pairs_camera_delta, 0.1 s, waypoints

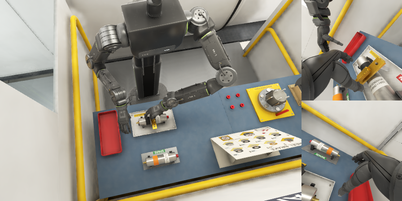R -126 143 1038, 21 57 80, 2 81 -58, 81, tips 13 -10 103, 18 89 104, 3 90 105, -11 90 102, -24 88 86. L 14 95 1102, -6 57 82, 98 -13 16, 72, tips 13 4 104, 20 -79 106, 5 -83 105, -9 -34 55, -18 -32 51. Base. Camera 1197, 1 -37 -93

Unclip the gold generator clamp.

R: position x=+0 y=+0 z=+0 thumb thumb_x=+0 thumb_y=+0 thumb_z=+0 index index_x=+0 index_y=+0 index_z=+0 middle middle_x=+0 middle_y=+0 middle_z=+0 ring ring_x=+0 ring_y=+0 ring_z=+0 little little_x=+0 little_y=+0 little_z=+0 | L: position x=+0 y=+17 z=+36 rotation rx=+0.0 ry=-0.3 rz=+0.0 grip=-38 thumb thumb_x=+0 thumb_y=-22 thumb_z=+0 index index_x=+0 index_y=+18 index_z=+0 middle middle_x=+0 middle_y=+20 middle_z=+0 ring ring_x=+0 ring_y=+0 ring_z=+0 little little_x=+0 little_y=+0 little_z=+0 | base forward=+0 left=+1 turn_left=+0.0
